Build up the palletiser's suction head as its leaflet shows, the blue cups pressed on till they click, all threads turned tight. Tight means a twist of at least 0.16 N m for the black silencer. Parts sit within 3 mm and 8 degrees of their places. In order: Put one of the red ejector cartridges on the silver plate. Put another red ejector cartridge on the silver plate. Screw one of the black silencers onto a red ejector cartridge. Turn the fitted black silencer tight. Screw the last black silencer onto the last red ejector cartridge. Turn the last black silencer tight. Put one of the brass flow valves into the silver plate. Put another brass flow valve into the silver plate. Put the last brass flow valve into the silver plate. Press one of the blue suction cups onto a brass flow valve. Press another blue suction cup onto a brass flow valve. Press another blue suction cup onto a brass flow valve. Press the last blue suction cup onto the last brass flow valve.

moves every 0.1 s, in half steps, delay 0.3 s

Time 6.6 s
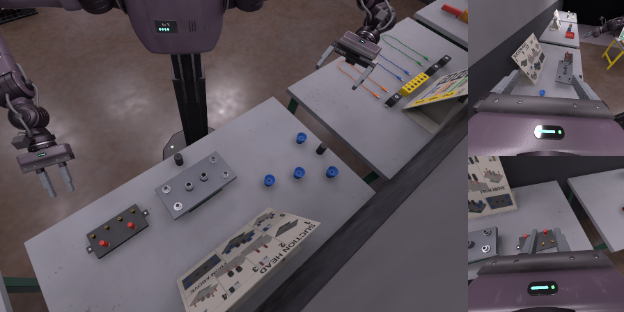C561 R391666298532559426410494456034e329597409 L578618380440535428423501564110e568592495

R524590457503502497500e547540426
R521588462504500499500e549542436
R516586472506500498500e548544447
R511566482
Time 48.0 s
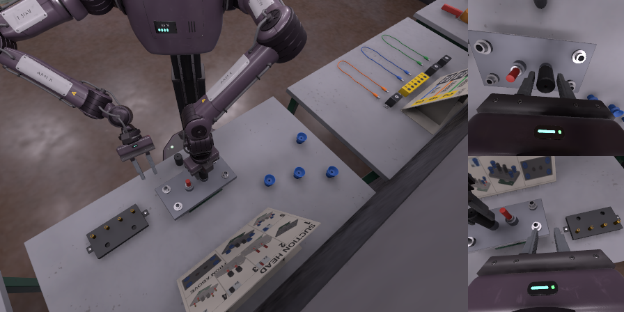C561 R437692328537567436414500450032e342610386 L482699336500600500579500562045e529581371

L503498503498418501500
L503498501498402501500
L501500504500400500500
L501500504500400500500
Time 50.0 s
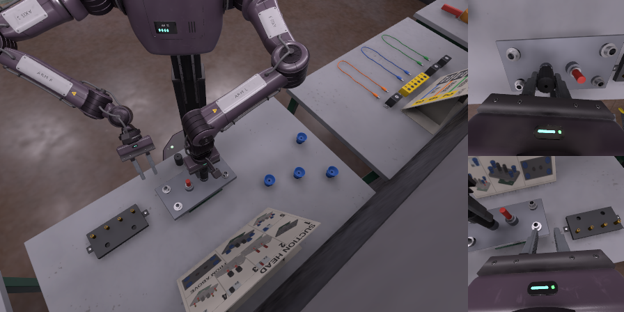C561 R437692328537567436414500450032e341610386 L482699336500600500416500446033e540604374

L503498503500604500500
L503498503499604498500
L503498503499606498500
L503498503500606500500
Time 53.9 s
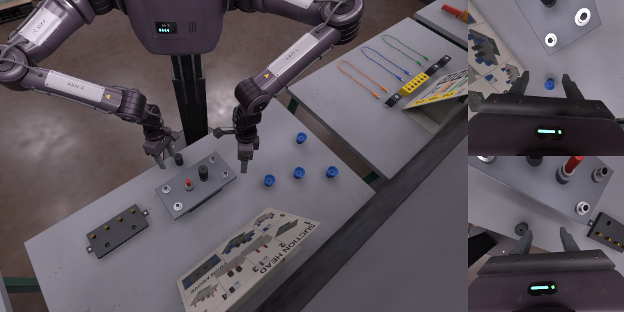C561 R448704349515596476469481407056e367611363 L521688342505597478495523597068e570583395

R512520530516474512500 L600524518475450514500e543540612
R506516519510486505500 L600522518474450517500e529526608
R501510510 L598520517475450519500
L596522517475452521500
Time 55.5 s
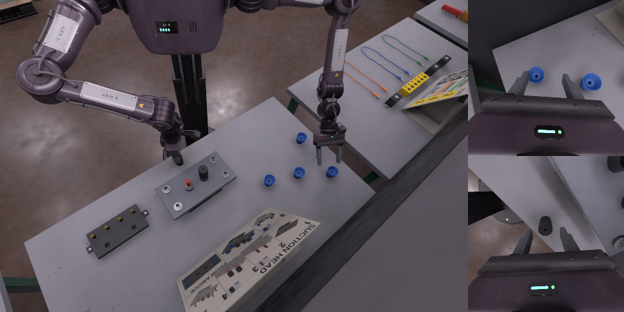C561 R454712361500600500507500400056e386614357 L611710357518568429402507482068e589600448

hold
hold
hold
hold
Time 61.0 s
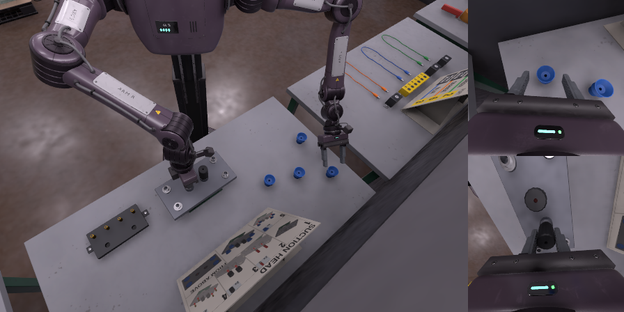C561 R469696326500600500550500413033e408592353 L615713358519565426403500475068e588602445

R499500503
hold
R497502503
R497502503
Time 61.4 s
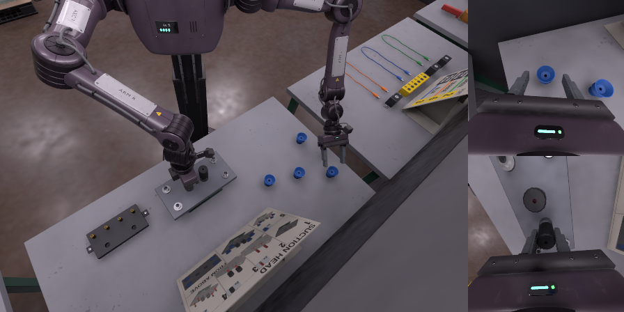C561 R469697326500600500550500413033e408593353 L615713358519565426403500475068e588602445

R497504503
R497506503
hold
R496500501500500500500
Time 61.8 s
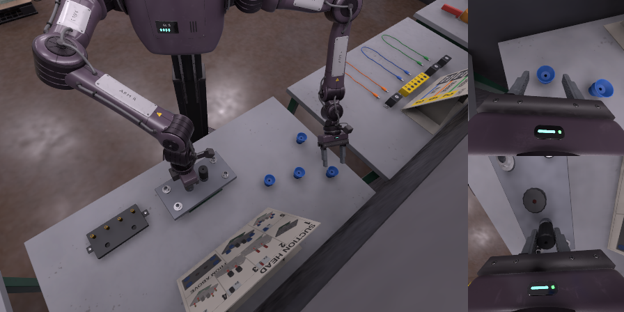C561 R470697326500600500550500413033e408593353 L615713358519565426403500475068e588602445

hold
hold
R496500501500546500505
R496500501500590500500
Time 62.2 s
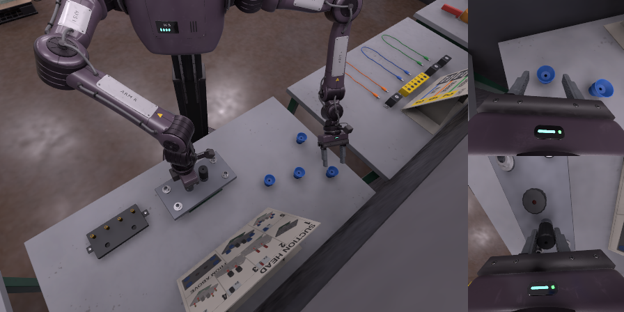C561 R470698326500600500550500413033e409594353 L615713358519565426403500475068e588602445

R496500501500606500500
R496500501500608500500
R497500503500608500500
R497500503500608500500e504512501
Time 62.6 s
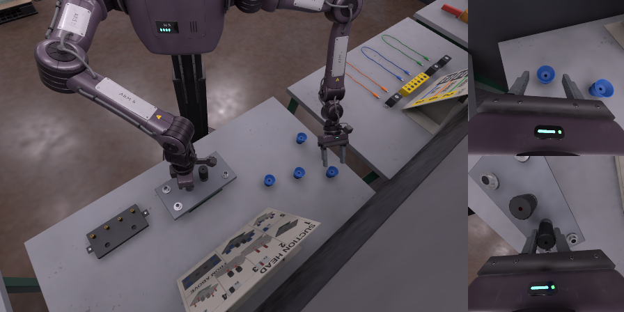C561 R470698326500600500509500400033e408597353 L615713358519565426403500475068e588602445

R497500503500606500500e505504503
R497500503500606500500e506504500 Le497504497
R497500503500608500500e505500503
R497500503500608500500e506506500
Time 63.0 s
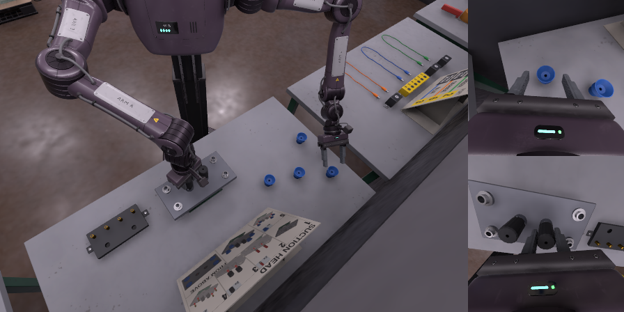C561 R470698326500600500433500426033e406601353 L615713358519565426403500475068e588602445

R497500505500606500500e508500499
R497500505499606498500e508500498
R499500504500606500500e509502501
R499500504500608500500e509502501
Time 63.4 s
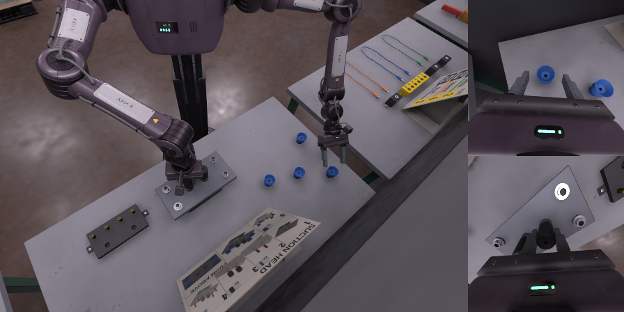C561 R469698326500600500400500499033e406602353 L615713358519565426403500475068e588602446

R499500504499608498500e504504501
R499500504500606500500e507500502
R499500503500606500500e507502502
R499500503500606500500e508500499
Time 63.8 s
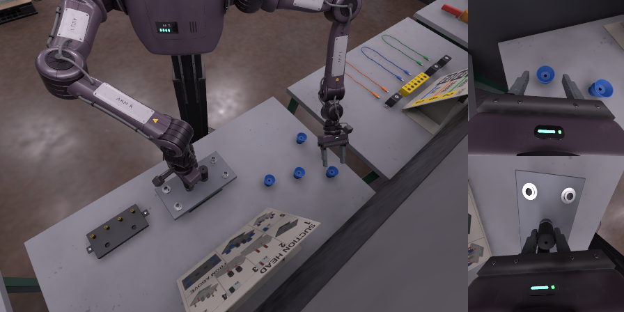C561 R469698326500600500431500572033e406602353 L615713358519565426403500475068e588602446

R499500503500608500500e508500499
R499500503500608500500e508506499
R499500503500608500500e507502502
R499500503500606500500e510502499
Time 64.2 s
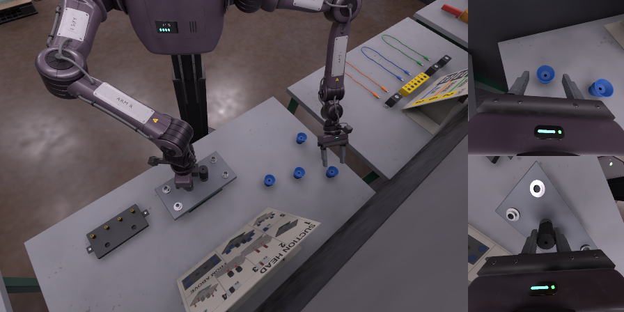C561 R469698326500600500505500600033e406602353 L615713358519565426403500475068e588602446

R499500503500606500500e506504500
R498500501500608500512
R498500501500608500500e503522503
R498500501500600500500
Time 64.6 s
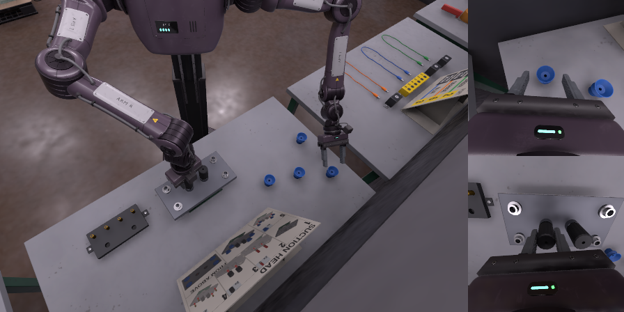C561 R469698326500600500577500564033e406602353 L615713358519565426403500475068e588602446

R498500501500562500500
hold
hold
R497498503500492500500
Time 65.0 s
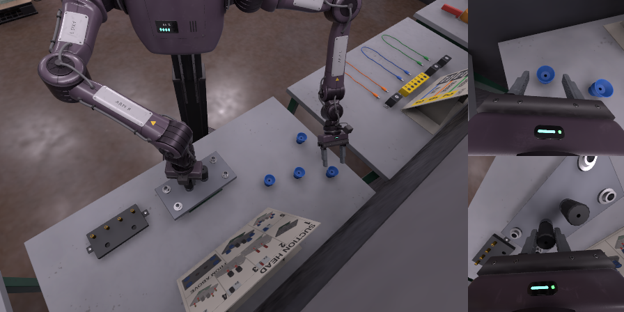C561 R469698326500600500600500495041e405606353 L615713358519565426403500475068e588602446

R497498503500456500500
R497498503500418500500e512476498
R498498501500402500500
R498498501499398498500
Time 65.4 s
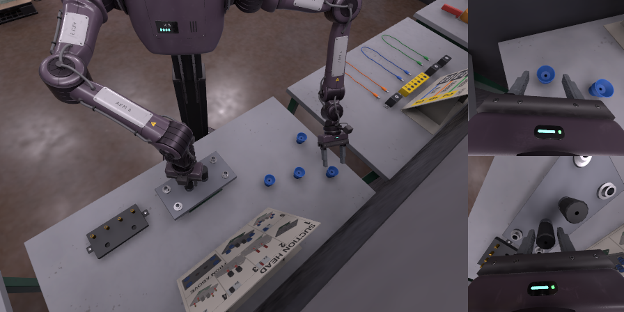C561 R469699326500600500600500498045e405607353 L615713358519565426403500475068e588602446

R497498503499398498500e511472496
R497498503500398500500
R499498503500398500500
R497498503500398500500
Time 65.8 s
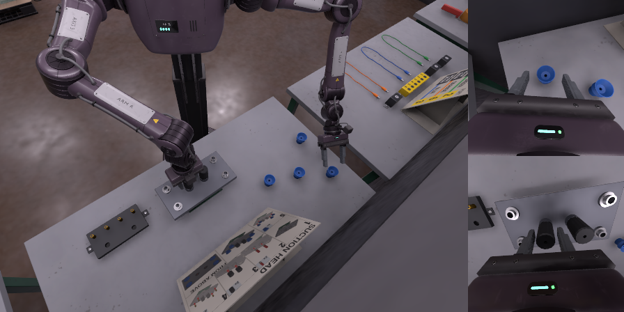C561 R470699326500600500575500566045e406602353 L615713358519565426403500475068e588602445

R496498501498398501500e519472500
R496498501498398501500
R499498503500398500500
R499498503500398500500e525472505
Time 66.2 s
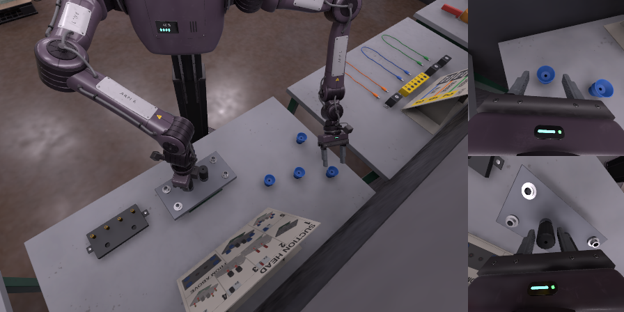C561 R469699326500600500507500600045e408595353 L615713358519565426403500475068e588602446

R497498503500398500500
R496498501500400500500e511488503
R498498501499400498500e504502501
R496498501500398500500e502504499
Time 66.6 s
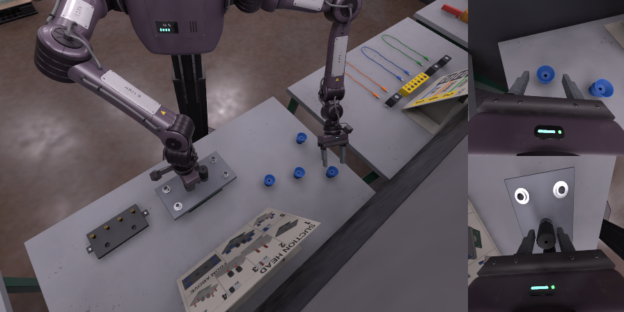C561 R470699326500600500434500575045e412589353 L615713358519565426403500475068e588602446

R497498503500398500500e506504500
R497498503500398500500e504500501
R497498503500398500500e504502501
R499498503500398500500e502506499
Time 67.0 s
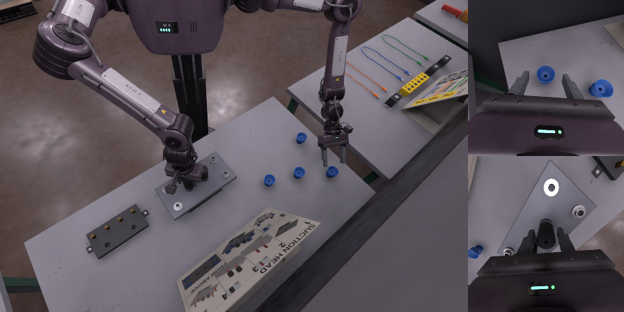C561 R469698326500600500400500507045e413587353 L615713358519565426403500475068e588602446

R499498503500398500500e506504500
R496500501500398500500e506504500
R498498501500398500500e502504499
R498498501500398500500e504502501
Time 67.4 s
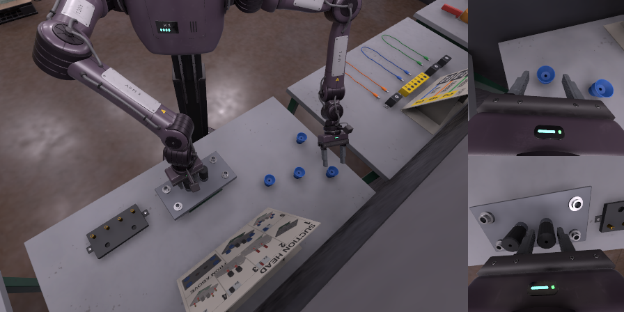C561 R470698326500600500424500435045e413587353 L615713358519565426403500475068e588602446

R497498503500398500500e504500501
R497498503500398500500e504500501
R499498503500398500500e502504499
R499500503500398500483
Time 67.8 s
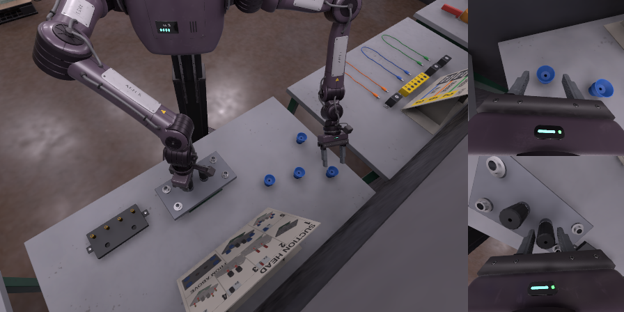C561 R470698326500600500492500400045e413587353 L615713358519565426403500475068e588602446

R496500501500398500500
R497498503500406500500
R499496503500442500500
R499498503500480500500
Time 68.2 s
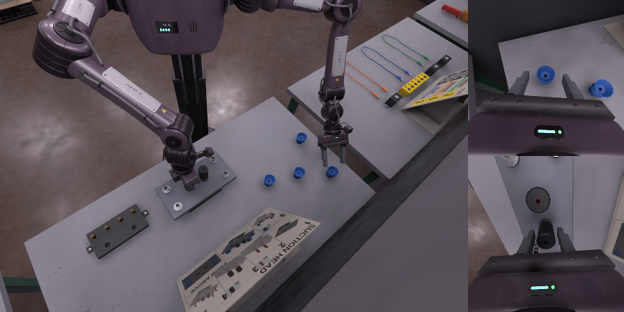C561 R470698326500600500564500424045e413586354 L615713358519565426403500475068e588602446

hold
hold
hold
hold
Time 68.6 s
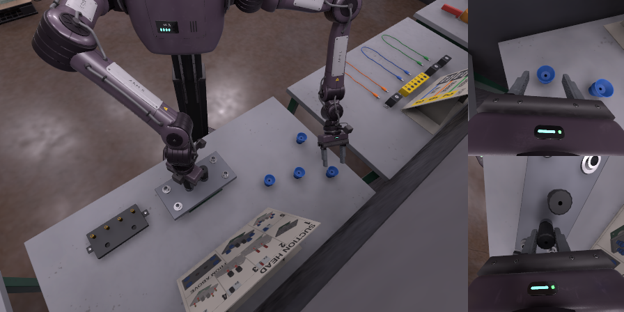C561 R470698326500600500587500451033e416582355 L615713358519565426403500475068e588602446

R498500501500546500500
R498500501500590500500
R496500501499606498500
R496500501499606498500
R496500501500606500500
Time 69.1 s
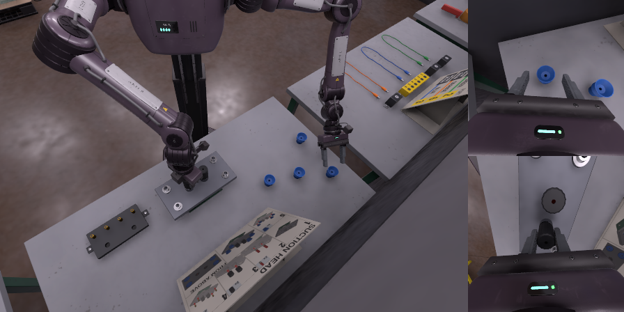C561 R470698326500600500573500432033e415583354 L615713358519565426403500475068e588602446

R496500501500606500500
R496500501499606498500
R497500503500606500500
R497500503500606500500
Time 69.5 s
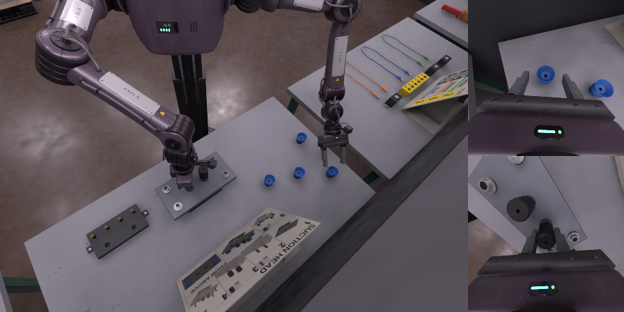C561 R470698326500600500501500400033e411590353 L615713358519565426403500475068e588602446

R497500503499606498500
R497500503500606500500
R497500503500606500500e503524501
R497500503500606500500e506510500
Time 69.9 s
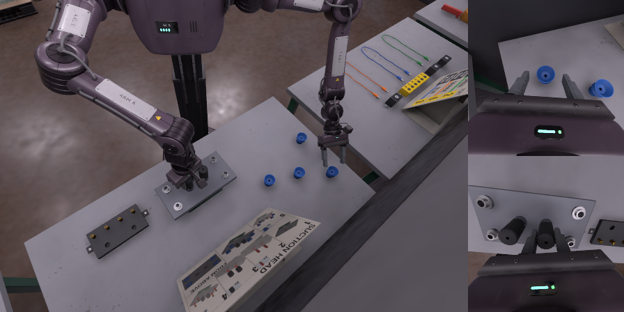C561 R470698326500600500428500430033e407597353 L615713358519565426403500475068e588602446

R497500505500606500500e510502499
R497500505500606500500e507504502
R499500504500606500500e511498501
R499500504500606500500e507500502
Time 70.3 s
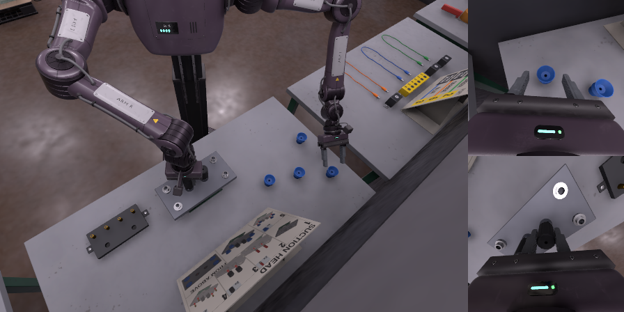C561 R469698326500600500400500504033e406602353 L615713358519565426403500475068e588603446

R499500504500604500500e508502499
R499500504500606500500e510502499
R499500503500606500500e505504503
R501500502500606500500e511502501
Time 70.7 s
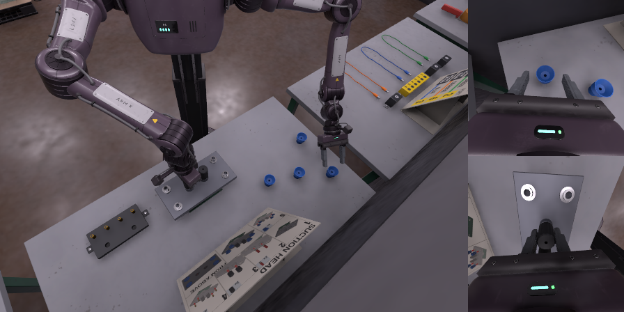C561 R469698326500600500434500575033e406602353 L615713358519565426403500475068e588602445

R501500502500606500500e509500501
R501500502500606500500e507500502
R501500502500606500500e507496502
R501500502500606500500e505504503
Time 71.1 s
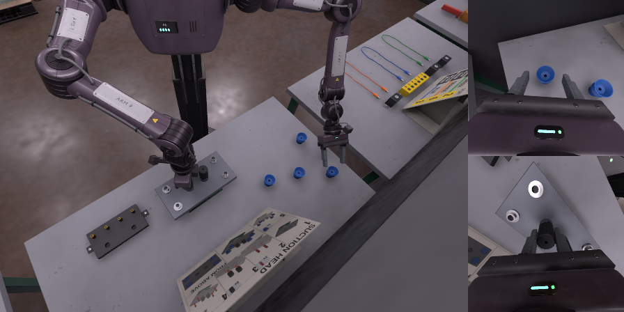C561 R469698326500600500509500600033e406602353 L615713358519565426403500475068e588602446

R500500500500606500512e505502503
R500500500500606500500
R500500500500598500500e503516503
R498500501500562500500
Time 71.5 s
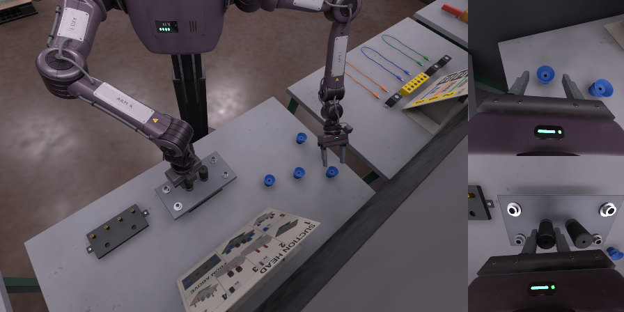C561 R469699326500600500579500562033e406602353 L615713358519565426403500475068e588602445

hold
hold
R497498505499492498500
R497498503500456500500
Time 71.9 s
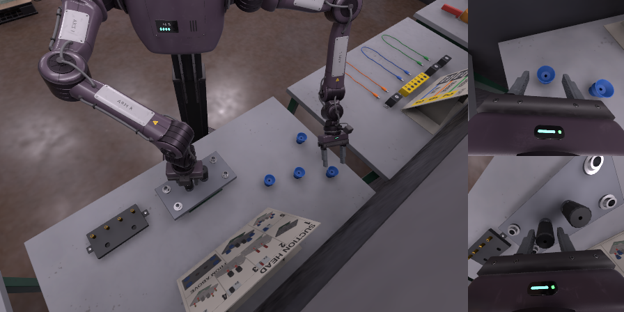C561 R470699326500600500600500509045e406604353 L615713358519565426403500475068e588602445

R496498501500418500500
R498498501500402500500e516476497
R499498503500398500500
R497498503500398500500
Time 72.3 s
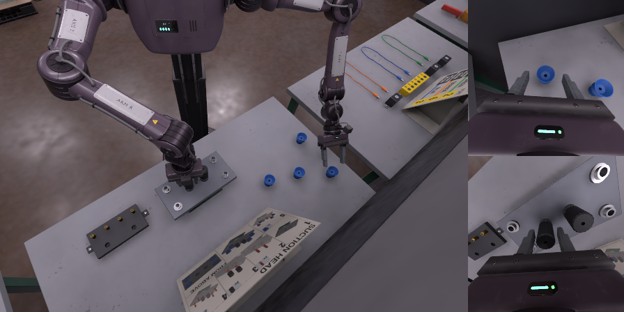C561 R469699326500600500595500531045e406603353 L615713358519565426403500475068e588602445

R497496503500398500500e519468500
R497498503500398500500
R498498501500398500500
R497500503500398500500
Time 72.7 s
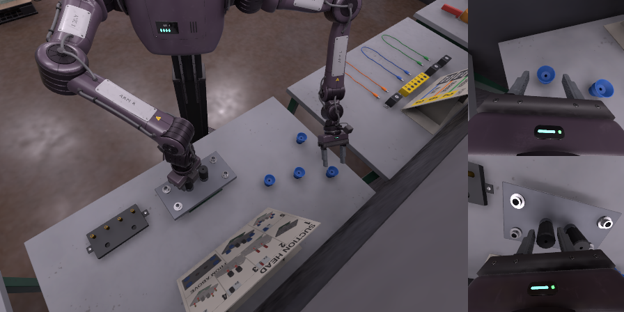C561 R470699326500600500546500589045e407598353 L615713358519565426403500475068e588602446

R496498501499398498500e520470504
R497498503499398498500
R497498503500398500500e520484504
R499498503500400500500e513500502
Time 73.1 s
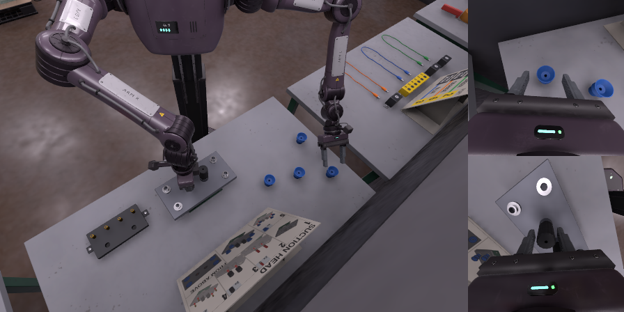C561 R470699326500600500469500595045e410591353 L615713358519565426403500475068e588602446

R498498501500400500500e506506500
R496498501500398500500e506504500
R496500501499398498500e504500501
R497500503499398498500e504502501
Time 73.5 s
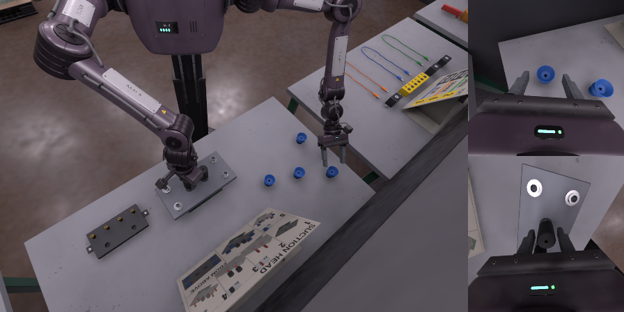C561 R470699326500600500411500546045e413587354 L615713358519565426403500475068e588602446

R497498503498398501500e502504499
R499498503498398501500e506506500
R498498501500398500500e506506500
R498498501500398500500e502504499
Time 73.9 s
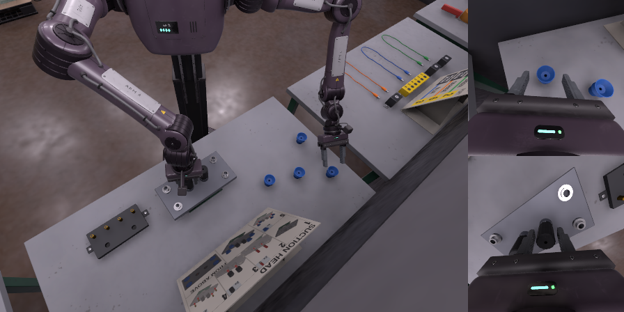C561 R469699326500600500404500470045e413587353 L615713358519565426403500475068e588602446

R497498503500398500500e509502501
R497500503500398500500e509502501
R499498503500398500500e502504499
R497498503500398500500e502506499
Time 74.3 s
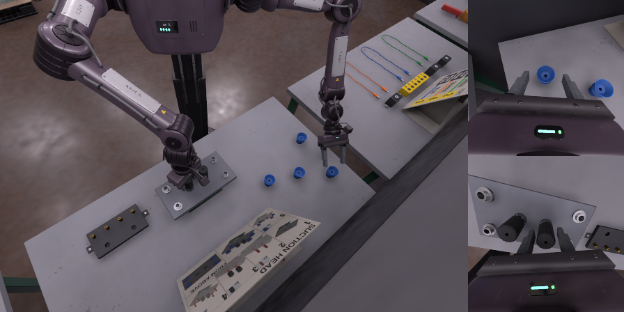C561 R470699326500600500453500412045e413587353 L615713358519565426403500475068e588602445

R496500501500398500500
R498500501500398500500e509498501
R499498503500398500483
R497498503502398499500
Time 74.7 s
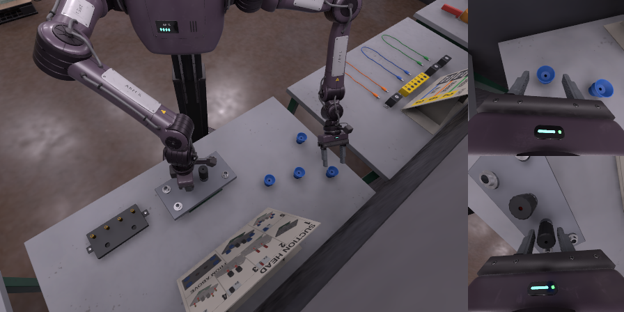C561 R469699326500600500529500404045e412587353 L615713358519565426403500475068e588602446

R497496503500404500500
R497498503500442500500
R496498501500480500500
R498498501
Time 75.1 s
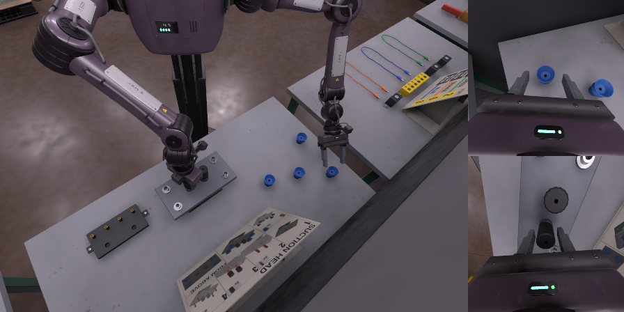C561 R470699326500600500588500452044e415584354 L615713358519565426403500475068e588602446

hold
R498498501500502500494
hold
R498498501500508500500
R498498501500544500500
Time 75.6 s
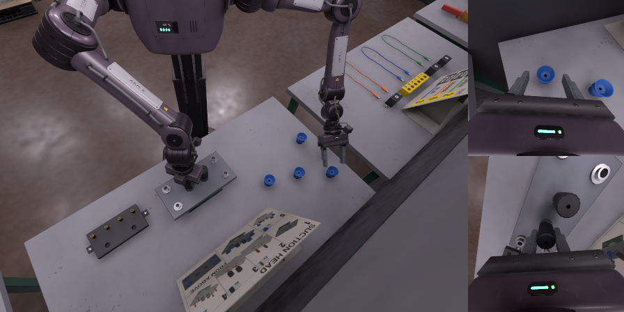C561 R470699326500600500595500468033e417582355 L615713358519565426403500475068e588602446

R498498501500582500500
R498498501500600500500
R498498501500602500500
R498498501500602500500
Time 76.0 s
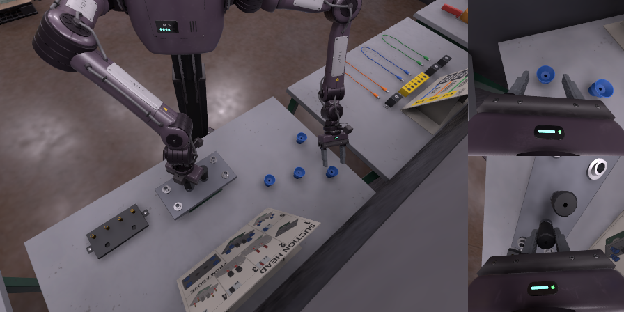C561 R470699326500600500589500455033e416583354 L615713358519565426403500475068e588602446

R498498501500602500500
R498498501500602500500
R497498503500602500500
R497498503500602500500
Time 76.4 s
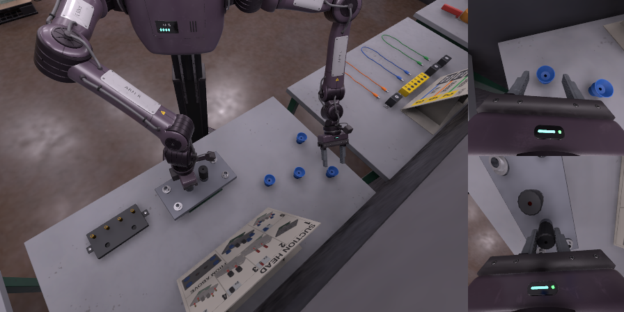C561 R470699326500600500533500406033e411589353 L615713358519565426403500475068e588602446

R497498503500602500500
R499498503500602500500
R499498503500602500500
R499498503500602500500e503520501
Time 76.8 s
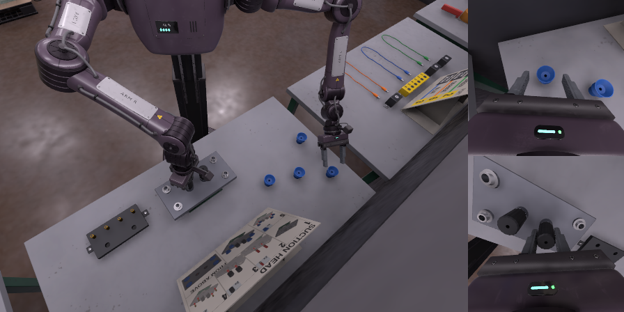C561 R470699326500600500457500410033e408596353 L615713358519565426403500475068e588602446

R499498503500602500500e506506500
R499498503500602500500
R499498503500602500500
R499498503500602500500
